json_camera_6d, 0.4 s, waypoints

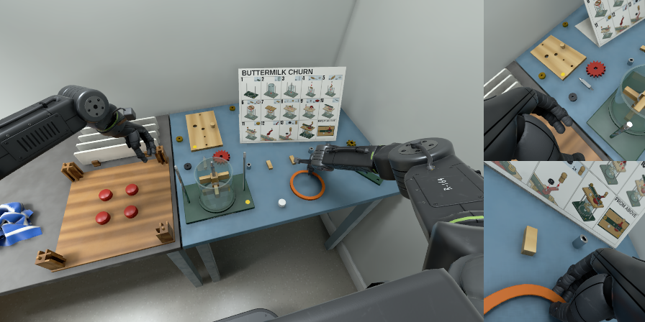R 266 40 889, -3 68 73, 31 -69 65, 5, tips 13 30 105, 20 47 106, 5 48 106, -8 34 53, -18 33 48. L -260 -18 630, 27 85 46, -3 48 -88, 32, tips 13 -16 104, 20 -62 105, 5 -61 106, -8 -34 55, -18 -32 50. Base. Camera 738, 0 -62 -79
{"right": {"position": [0.266, 0.040, 0.889], "rotation": [-0.951, -0.244, 0.190, 0.308, -0.693, 0.652], "gripper": 0.005, "thumb": [0.013, 0.030, 0.105], "index": [0.020, 0.047, 0.106], "middle": [0.005, 0.048, 0.106], "ring": [-0.008, 0.034, 0.053], "little": [-0.018, 0.033, 0.048]}, "left": {"position": [-0.260, -0.018, 0.630], "rotation": [0.961, -0.228, -0.154, -0.027, 0.481, -0.877], "gripper": 0.032, "thumb": [0.013, -0.016, 0.104], "index": [0.020, -0.062, 0.105], "middle": [0.005, -0.061, 0.106], "ring": [-0.008, -0.034, 0.055], "little": [-0.018, -0.032, 0.050]}, "base": [0.000, 0.000, 0.000]}

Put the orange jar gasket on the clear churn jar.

{"right": {"position": [0.267, 0.036, 0.883], "rotation": [-0.951, -0.244, 0.191, 0.308, -0.691, 0.654], "gripper": 0.000, "thumb": [0.014, 0.042, 0.100], "index": [0.019, 0.040, 0.104], "middle": [0.005, 0.042, 0.103], "ring": [-0.008, 0.034, 0.051], "little": [-0.018, 0.033, 0.047]}, "left": {"position": [-0.260, -0.018, 0.630], "rotation": [0.961, -0.228, -0.154, -0.027, 0.481, -0.876], "gripper": 0.032, "thumb": [0.013, -0.017, 0.104], "index": [0.020, -0.062, 0.105], "middle": [0.005, -0.062, 0.105], "ring": [-0.008, -0.034, 0.054], "little": [-0.018, -0.032, 0.050]}, "base": [0.000, 0.000, 0.000]}
